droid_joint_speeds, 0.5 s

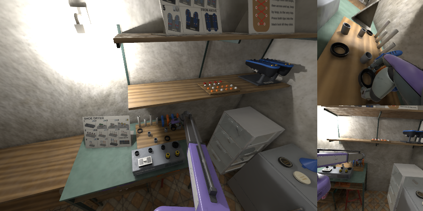R joints 6 77 291 38 -74 -91, 811 37 48, 0 0 -100, 25 97 0, 51, tips 15 15 122, 23 81 123, 6 81 123, -8 30 74, -17 31 66. Torso joints 708. Base. Camera 44 174 922, 80 2 -60, 3 -100 0

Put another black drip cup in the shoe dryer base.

[0.00, 0.01, -0.006, 0.00, -0.01, 0.00, 0.60, -0.002, -0.018, 0.003, 0.001, 0.010, 0.000, 0.000, 0.009, 0.002, 0.001, -0.002, -0.008, 0.000, -0.001, -0.006, 0.000, 0.000, 0.000, 0.000]
